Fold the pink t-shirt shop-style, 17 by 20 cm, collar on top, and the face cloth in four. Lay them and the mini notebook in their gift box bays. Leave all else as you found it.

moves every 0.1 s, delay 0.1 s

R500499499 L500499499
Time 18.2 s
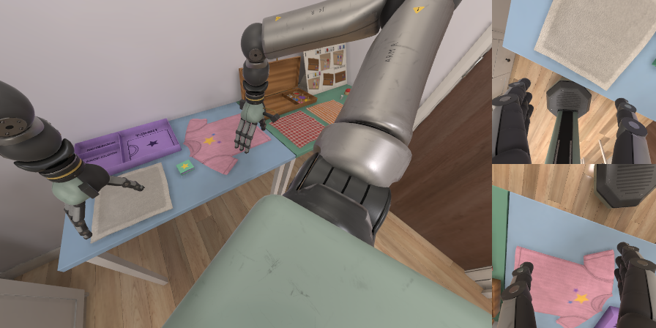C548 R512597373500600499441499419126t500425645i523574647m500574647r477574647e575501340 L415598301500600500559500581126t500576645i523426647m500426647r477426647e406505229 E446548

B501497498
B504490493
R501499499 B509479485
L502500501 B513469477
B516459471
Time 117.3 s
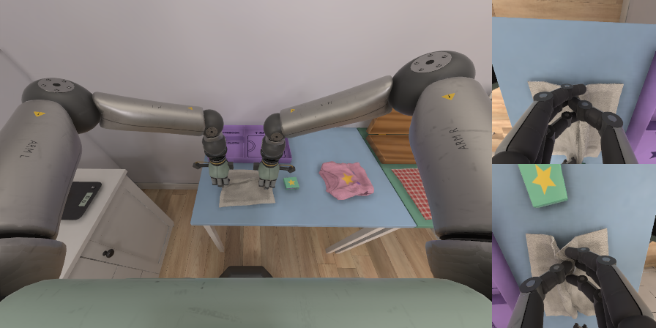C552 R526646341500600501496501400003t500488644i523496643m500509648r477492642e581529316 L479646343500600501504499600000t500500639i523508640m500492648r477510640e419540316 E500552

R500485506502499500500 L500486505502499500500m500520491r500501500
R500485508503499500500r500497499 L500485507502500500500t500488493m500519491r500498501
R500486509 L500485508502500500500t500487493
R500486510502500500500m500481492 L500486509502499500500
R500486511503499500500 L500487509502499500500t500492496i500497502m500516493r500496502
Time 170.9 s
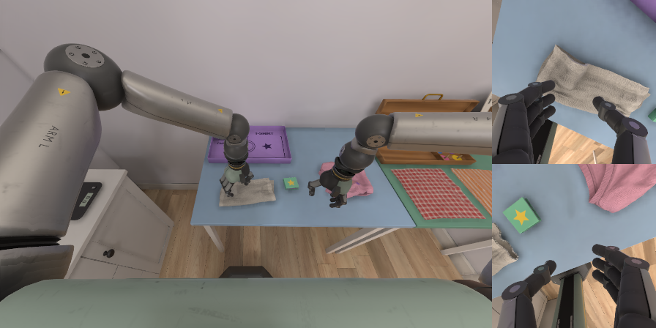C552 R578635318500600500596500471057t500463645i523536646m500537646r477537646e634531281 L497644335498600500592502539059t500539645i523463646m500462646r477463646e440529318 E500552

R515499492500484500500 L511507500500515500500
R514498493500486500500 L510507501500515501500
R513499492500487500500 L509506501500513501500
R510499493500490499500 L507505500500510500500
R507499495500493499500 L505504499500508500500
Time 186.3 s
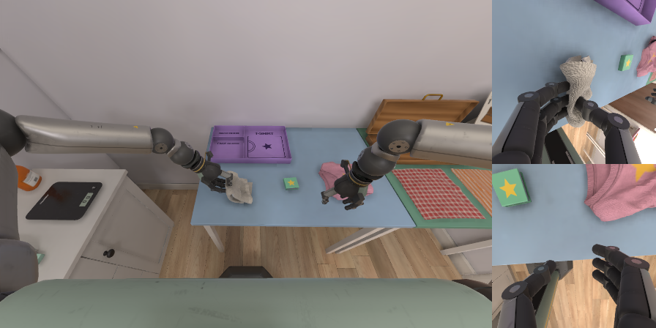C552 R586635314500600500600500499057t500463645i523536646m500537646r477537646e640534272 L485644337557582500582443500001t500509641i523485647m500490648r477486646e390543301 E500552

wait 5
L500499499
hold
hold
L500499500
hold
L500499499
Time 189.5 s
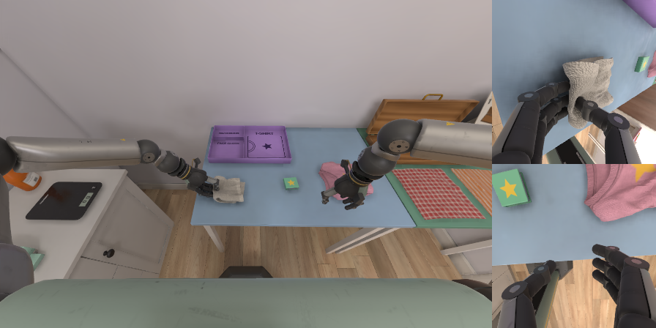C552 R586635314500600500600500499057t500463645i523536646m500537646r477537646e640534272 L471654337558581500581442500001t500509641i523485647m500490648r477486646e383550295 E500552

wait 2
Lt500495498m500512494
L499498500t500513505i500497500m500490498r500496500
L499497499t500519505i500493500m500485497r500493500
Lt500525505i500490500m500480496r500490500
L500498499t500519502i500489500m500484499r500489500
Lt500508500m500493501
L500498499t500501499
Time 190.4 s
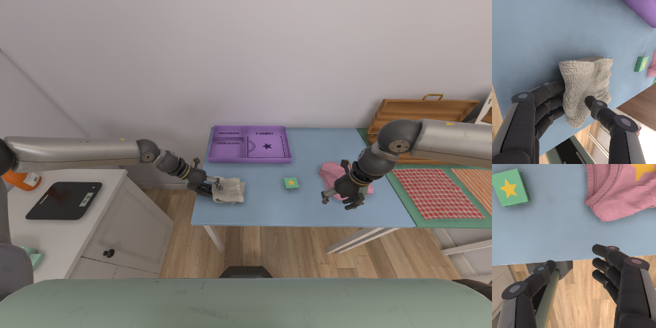C552 R586635314500600500600500499057t500463645i523536646m500537646r477537646e640534272 L470653337558581500581442500042t500531646i523475647m500471645r477476646e383550294 E500552

L499498499
hold
Lm500501500
L500499499
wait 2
L497498499
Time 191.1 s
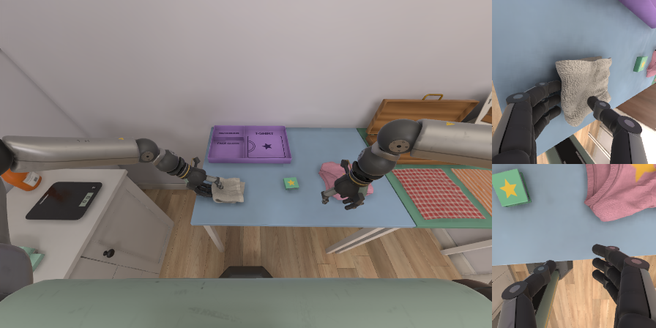C552 R586635314500600500600500499057t500463645i523536646m500537646r477537646e640534272 L470653337558581500581442500041t500530645i523472647m500472646r477472646e383550294 E500552

L495496499500500502500
L492494499500500503500
L491492499500500504500
L491489499500500506500
L491488499500500508500
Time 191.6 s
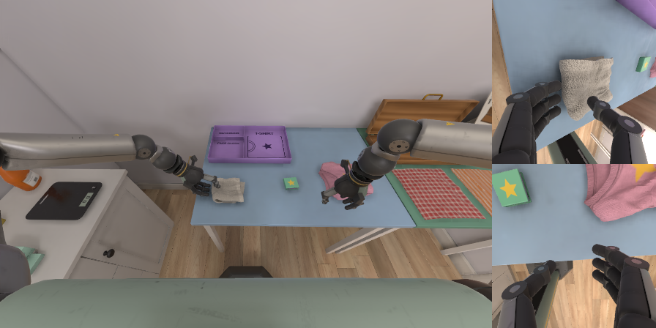C552 R586635314500600500600500499057t500463645i523536646m500537646r477537646e640534272 L466649337553585500585447500041t500530645i523472647m500472646r477472646e382546293 E500552

L491487500500500511500
L492487500500500513500
L494486500500500513500
L495486500500500513500
L497486500500500514500
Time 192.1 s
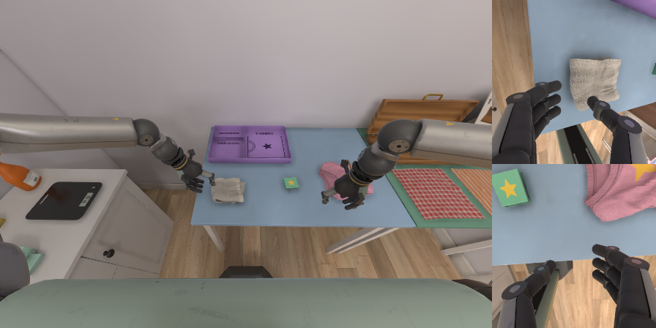C552 R586635314500600500600500499057t500463645i523536646m500537646r477537646e640534272 L462643338536593500593464500041t500530645i523472647m500472646r477472646e385539296 E500552

L498486500500500514500
L499487501500500513500
L499488500500500511500e523481513
L500491500500500509500e520485511
L500493499500500507500
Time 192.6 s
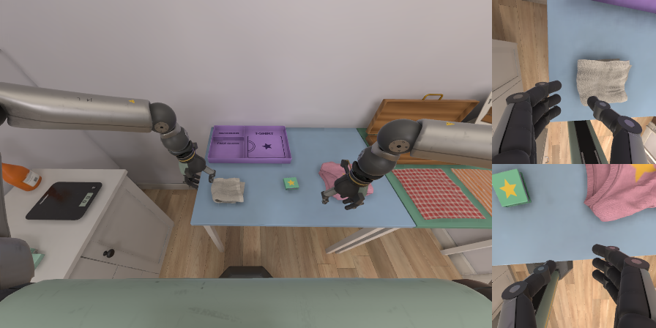C552 R586635314500600500600500499057t500463645i523536646m500537646r477537646e640534272 L461637338512599500599488500041t500530645i523472647m500472646r477472646e397528304 E500552

L500496499
hold
hold
hold
hold
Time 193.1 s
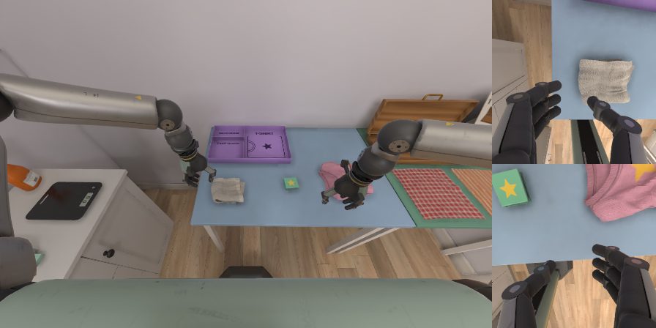C552 R586635314500600500600500499057t500463645i523536646m500537646r477537646e640534272 L461636338509600500600491500041t500530645i523472647m500472646r477472646e399527305 E500552

L500500499
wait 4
L498499498 B501499500
L497499497 B501498500
L497500497 B502497500
L497500496 B503497500
L496499495 B504496500
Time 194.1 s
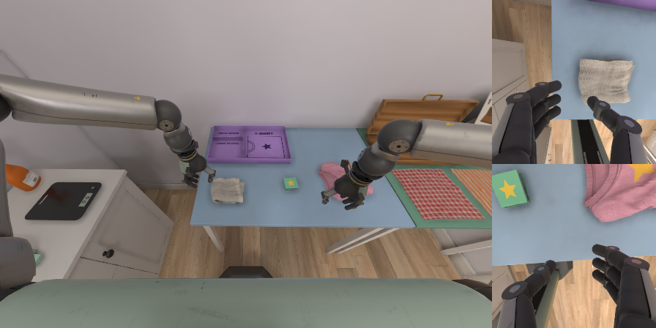C552 R586635314500600500600500499057t500463645i523536646m500537646r477537646e640534273 L460636338509600500600491500041t500530645i523472647m500472646r477472646e398527304 E500552

L495499495 B504495500
L494500495 B505495500
L493499494 B505494500
L492499493 B506493500
L492500492 B506492500
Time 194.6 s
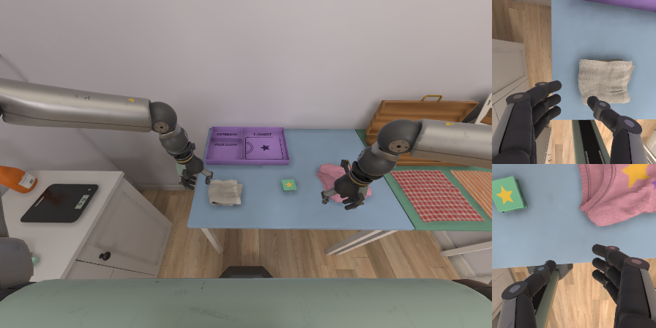C552 R586635314500600500600500499057t500463645i523536646m500537646r477537646e640534272 L458636335509600500600491500041t500530645i523472647m500472646r477472646e396527302 E500552

L492500491 B507492500
L491499491 B508492500
L490499491 B508491500
L489500491 B508490500
L489499490 B509489500
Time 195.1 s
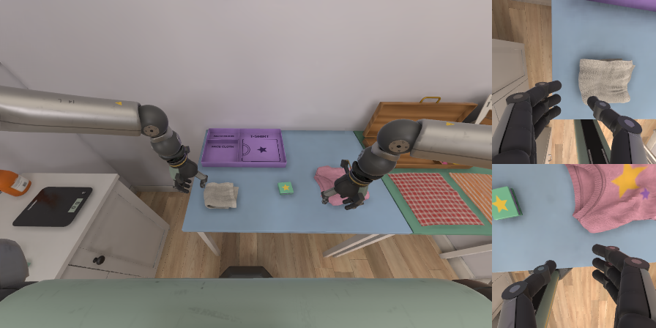C552 R586635314500600500600500499057t500463645i523536646m500537646r477537646e641534273 L453636331509600500600491500041t500530645i523472647m500472646r477472646e390527298 E500552

L490498489 B510489500
L489500489 B510489499
L488500489 B510489499
L487500488 B510488500
L487499488 B511488501
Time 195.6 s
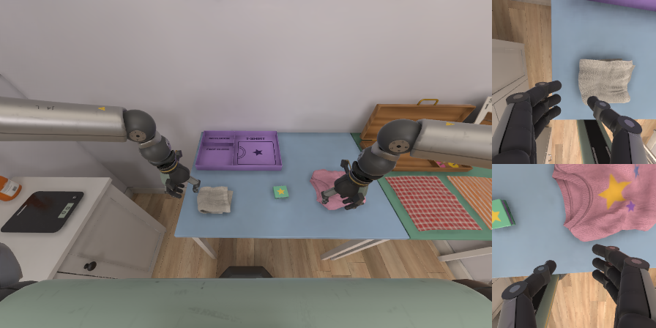C552 R586635314500600500600500499057t500463645i523536646m500537646r477537646e640534272 L447636326509600500600491500041t500530645i523472647m500472646r477472646e385528293 E500552

L488499488 B511488500
L488499489 B511487499
L486500488 B511487500
L487500487e491500488 B512487500
L487499487 B512487500
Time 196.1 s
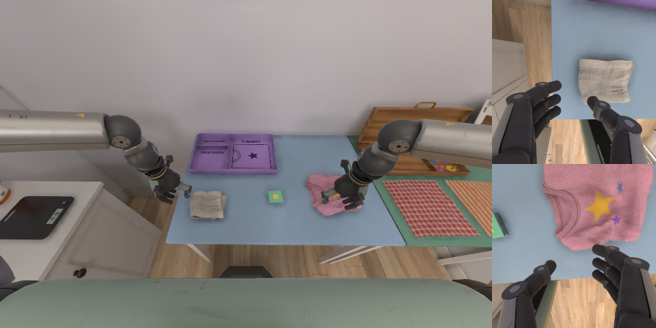C552 R586635314500600500600500499057t500463645i523536646m500537646r477537646e641534273 L440636319509600500600491500041t500530645i523472647m500472646r477472646e378529285 E500552

L487499488 B511487500
L487500488 B511487500
L487499487 B511487500
L486499487 B511487500
L487500488 B511487500
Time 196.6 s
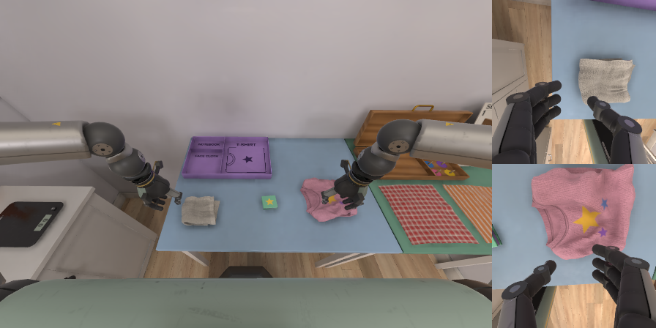C552 R586635314500600500600500499057t500463645i523536646m500537646r477537646e641534273 L433636313509600500600491500041t500530645i523472647m500472646r477472646e371531276 E500552

L488500488 B511488500
L488499489 B511488500
L488499489 B510488500
L488500489 B510489500
L489499489 B510489500
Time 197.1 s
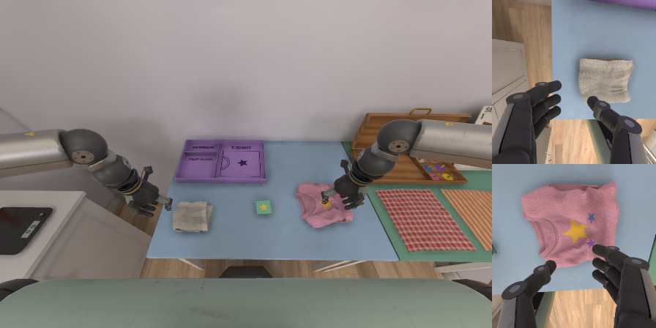C552 R586635314500600500600500499057t500463645i523536646m500537646r477537646e641534273 L426636307509600500600491500041t500530645i523472647m500472646r477472646e366535266 E500552

L489499490 B509489499
L490500491 B508490500
L492499490 B508491500
L491499490 B508491500
L491500492 B508491500
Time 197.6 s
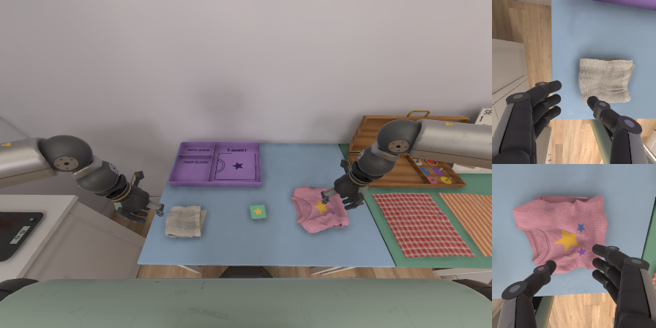C552 R586635314500600500600500499057t500463645i523536646m500537646r477537646e641534273 L421636302509600500600491500041t500530645i523472647m500472646r477472646e362539258 E500552

L492500493 B507492500
L493499493 B506493500
L494499493 B505494500
L494499494 B505495500
L495499495 B505495500
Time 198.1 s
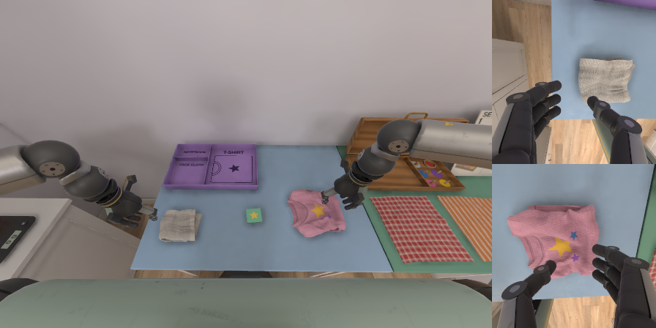C552 R586635314500600500600500499057t500463645i523536646m500537646r477537646e640534273 L417636299509600500600491500041t500530645i523472647m500472646r477472646e360543251 E500552

L496500496 B504496500
L497500497 B503496500
L498499497
L498499497 B501498500
hold
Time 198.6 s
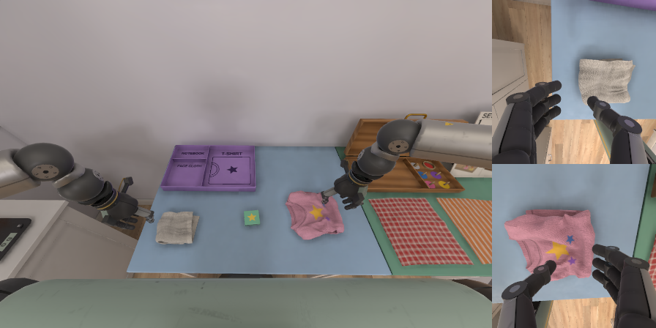C552 R586635314500600500600500499057t500463645i523536646m500537646r477537646e640534272 L415636297509600500600491500041t500530645i523472647m500472646r477472646e359545248 E500552

hold
hold
R502502498t500503499i500497500m500497500r500497500
R504506497i500499500m500499500r500499500
R507510496500500501500t500509498i500496500m500496500r500496500
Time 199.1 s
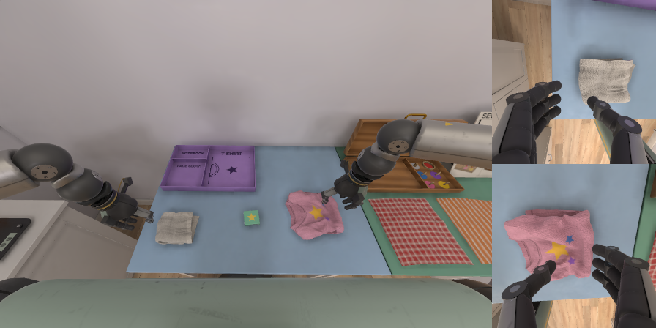C552 R587636314500600500600500499055t500463645i523535646m500536646r477536646e641535272 L415636297509600500600491500041t500530645i523472647m500472646r477472646e360545248 E500552

R509513495500500502500t500502500i500498500m500498500r500498500
R510514495t500505500i500497500m500497500r500497500e507516489
R510514494500500501500t500498501i500499500m500499500r500499500e507515489
R510514494500500501500
R509513495501500502500
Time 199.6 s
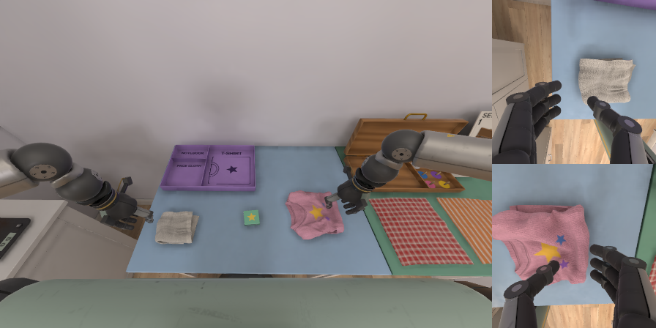C552 R591643311497600500600503499048t500468645i523533646m500533646r477533646e644541267 L415636298509600500600491500041t500530645i523472647m500472646r477472646e359545248 E500552

R508511495e504509491
R506508497e503508494
R503506498e501506498
R501505499
R500504499
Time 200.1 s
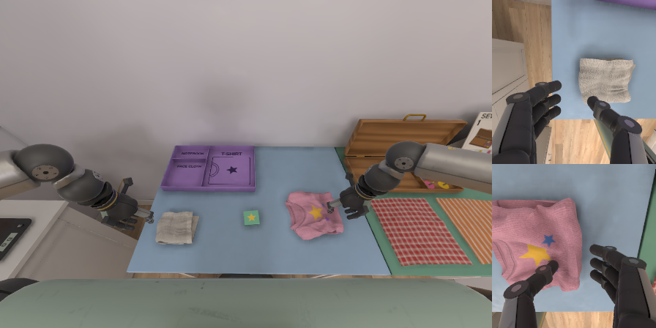C552 R594648310496600500600504499049t500466645i523533646m500533646r477533646e645545263 L415636298509600500600491500041t500530645i523472647m500472646r477472646e359545248 E500552

R500506499
R500509499
R500509499
R500509499
R500509499e499507503 Le500499502
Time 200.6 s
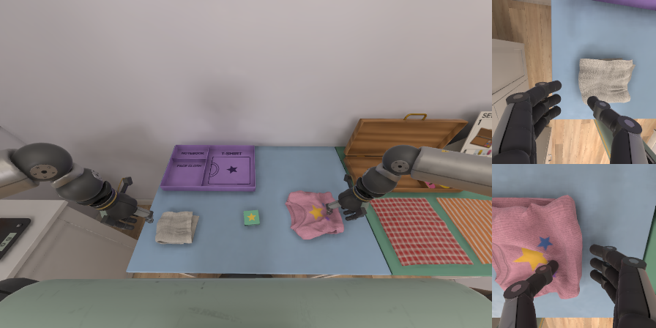C552 R595652310496600500600504499049t500466645i523533646m500533646r477533646e645546264 L415636298509600500600491500041t500530645i523472647m500472646r477472646e359545248 E500552

R500508499e498507502
R501507499e499504502
R500506500e499502503
R500505499
hold
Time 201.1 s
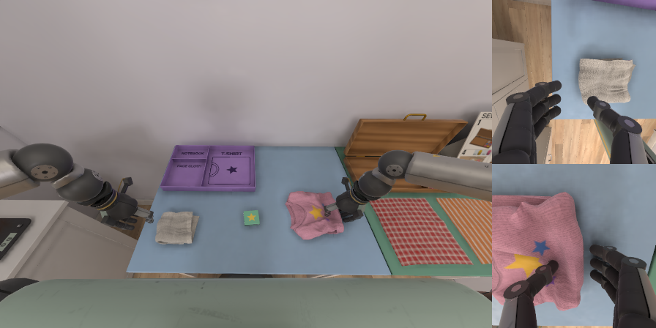C552 R594657310496600500600504500049t500466645i523533646m500533646r477533646e644549266 L415636298509600500600491500041t500530645i523472647m500472646r477472646e359545248 E500552

hold
Rt500499500
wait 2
R500501499500500498500t500499500
R499501499500500497500
Rt500499500
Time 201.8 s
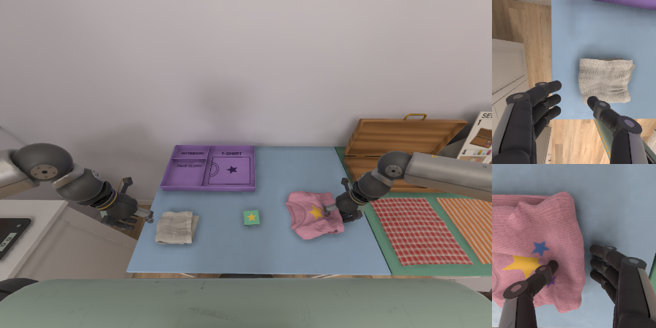C552 R594657310497600500600503499050t500466645i523533646m500533646r477533646e644549267 L415636298509600500600491500041t500530645i523472647m500472646r477472646e359545248 E500552

hold
R501501499500500499500
hold
R500501499
hold
Rt500500501i500499500m500499500r500499500
Rt500504500i500495500m500495500r500495500
hold
Rt500505500m500495500r500495500
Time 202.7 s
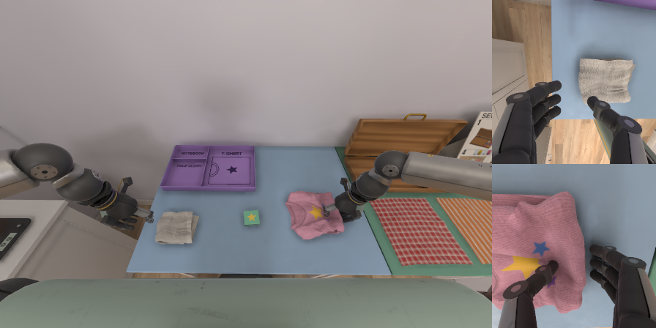C552 R594657310498600500600502499047t500467645i523531646m500531646r477531646e644549267 L415636298509600500600491500041t500530645i523472647m500472646r477472646e360545248 E500552

Ri500495500m500495500r500495500
Rt500504500m500495500r500495500
Rt500505500i500496500m500495500r500495500
Ri500496500m500495500r500495500
Ri500496500m500495500r500495500
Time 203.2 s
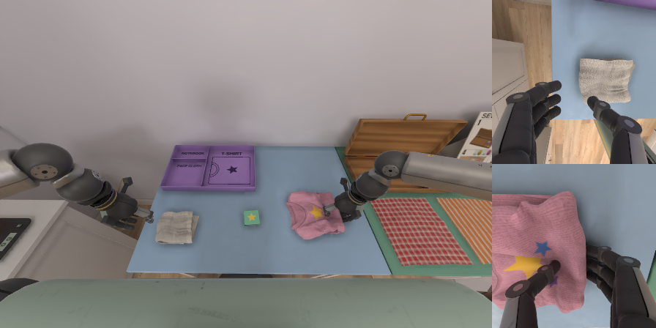C552 R594657310498600500600502499036t500470645i523525646m500524646r477524646e644549267 L415636298509600500600491500041t500530645i523472647m500472646r477472646e360545248 E500552

Rt500504500i500496500m500495500r500495500
Rt500504500i500496500m500495500r500495500
Rt500504500i500496500m500495500r500495500
Rt500505500i500496500m500495500r500495500
Ri500496500m500495500r500495500
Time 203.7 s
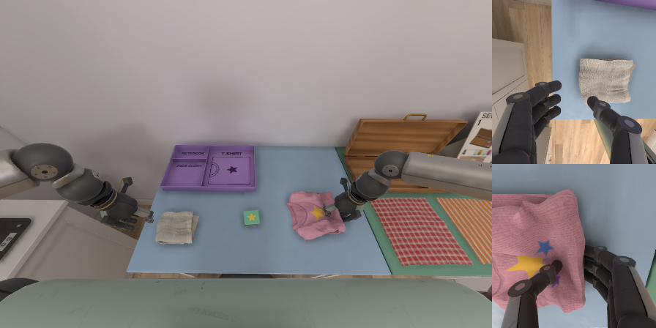C552 R594657310498600500600502499026t500473645i523519646m500517646r477517646e644549267 L415636298509600500600491500041t500530645i523472647m500472646r477472646e360545248 E500552

Rt500505500i500496500m500495500r500495500
Rt500505500i500496500m500495500r500495500
Ri500496500m500495500r500495500
Rt500505500i500496500m500495500r500495500
Rt500505500i500496500m500495500r500495500
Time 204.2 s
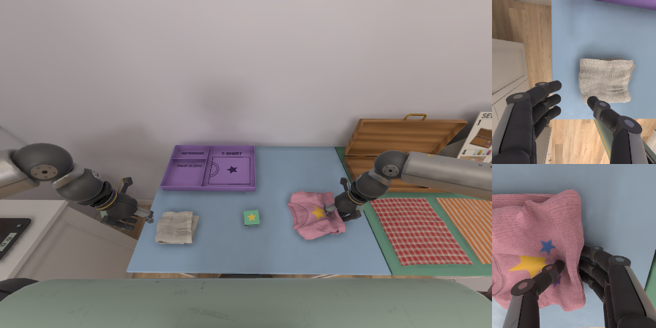C552 R594657310498600500600502499016t500477645i523514646m500511647r477511647e644549267 L415636298509600500600491500041t500530645i523472647m500472646r477472646e360545248 E500552

Rt500501500i500496500m500495500r500495500
Ri500495500m500494500r500494500
Rt500499500i500495500m500494500r500494500
Ri500495500m500494499r500494499
Ri500495500m500495499r500495499
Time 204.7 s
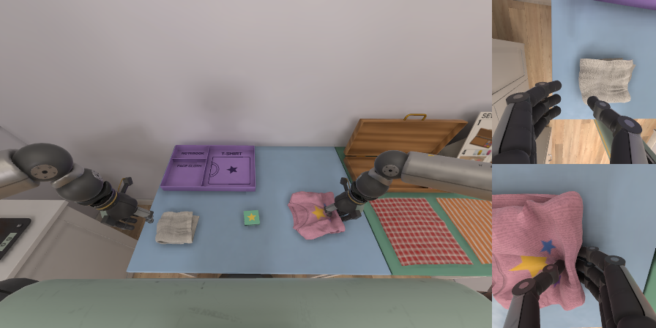C552 R594657310498600500600502499010t500477645i523508647m500505648r477505647e644549267 L415636298509600500600491500041t500530645i523472647m500472646r477472646e360545248 E500552

Ri500495500
Ri500495500
Rt500501500i500499500r500499500
Rt500511496i500495497m500494497r500494497
Rt500521492i500491495m500489495r500489495
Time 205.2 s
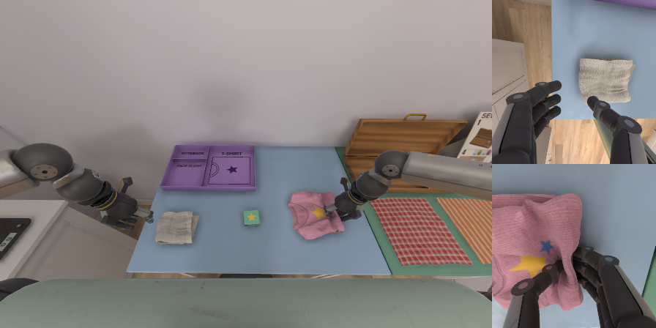C552 R594657310498600500600502499008t500477645i523504647m500502647r477502647e644549267 L415636298509600500600491500041t500530645i523472647m500472646r477472646e360545248 E500552

Rt500527488i500487493m500486492r500485492
Ri500490495m500487493r500488494
Rm500486493
hold
hold
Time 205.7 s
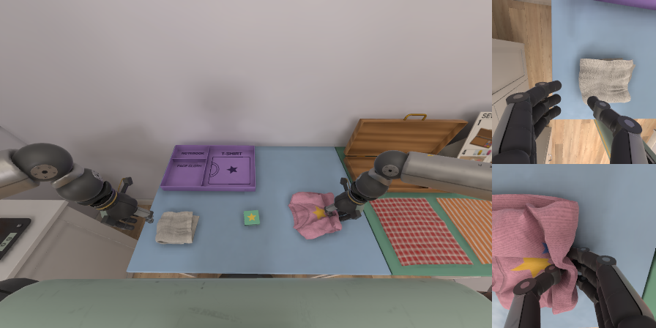C552 R594657310498600500600502499003t500481644i523496643m500502646r477495644e644549268 L415636298509600500600491500041t500530645i523472647m500472646r477472646e360545248 E500552

hold
R501499499500499501500
R502497499500499504500
R502496499500500506500
R501493499500501508500
R500490499500500509500t500522490i500496498m500484492
R500489499500500510500
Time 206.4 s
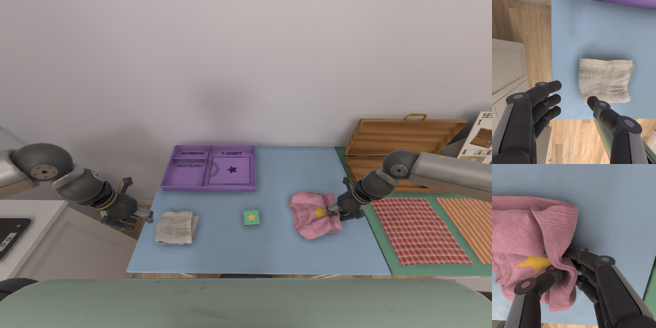C552 R594655310488599500599512499002t500483643i523494642m500503647r477494643e646549260 L415636297509600500600491500041t500530645i523472647m500472646r477472646e359545248 E500552

R499489500500500511500
R499489500500500511500
R499488499500500510500
R499487499500500510500
R498487499500500510500
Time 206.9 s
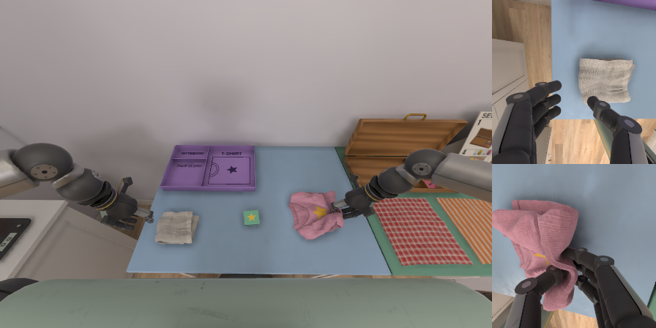C552 R593649310470595500595530500002t500484643i523492641m500503647r477494643e649549250 L415636298509600500600491500041t500530645i523472647m500472646r477472646e359545248 E500552

R497487499500500509500
R496486499500500509500
R495485500500500510500
R495484500500500510500
R494484500501500509500i500498499
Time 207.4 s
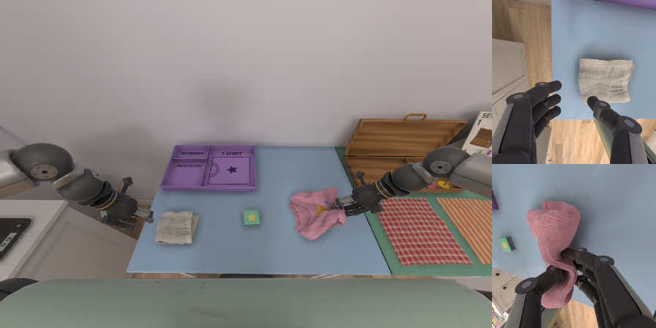C552 R591641310453588500588547500002t500484643i523492641m500503647r477494643e650549245 L415636298509600500600491500041t500530645i523472647m500472646r477472646e359545248 E500552

R493485499501500509500
R492485499500500510500
R493485500500500510500t500521490
R493486500500500509500
R492486500500500507500
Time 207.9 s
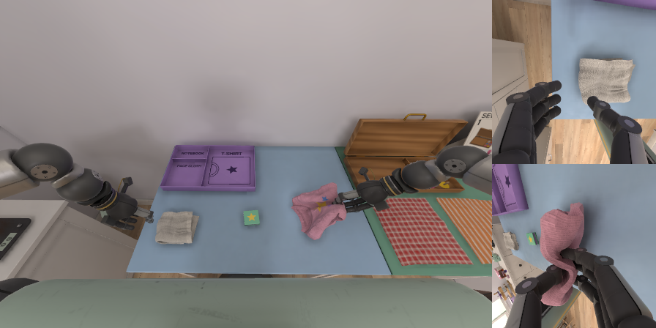C552 R587633311439579500579561500002t500484643i523492641m500504647r477494643e650550241 L415636298509600500600491500041t500530645i523472647m500472646r477472646e359545248 E500552

R492486500500500506500
R492486500500500505500i500498499
R491486500500500505500
R491487501500500504500
R490487501500500504500
